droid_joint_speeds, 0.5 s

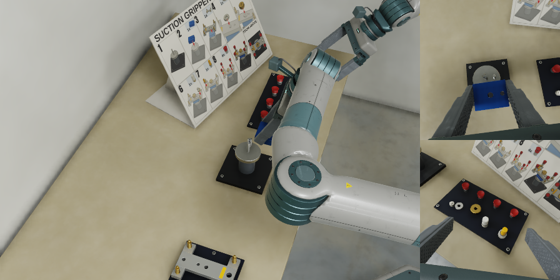R joints 82 81 -86 133 -116 51 35, 563 -343 984, 61 29 -74, 42 -91 -1, 128. L joints 99 16 -91 105 -106 89 91, 636 -9 1023, 42 1 -91, 2 -100 0, 55. Torso joints 683. Base. Camera 428 942 2062, 23 -63 -75, -94 -35 1

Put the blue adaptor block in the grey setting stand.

[0.00, 0.00, 0.00, 0.00, 0.00, 0.00, 0.00, 0.00, -0.04, 0.02, -0.01, -0.13, -0.04, -0.08, -0.17, 0.64, 0.000, 0.000, 0.000, 0.000]
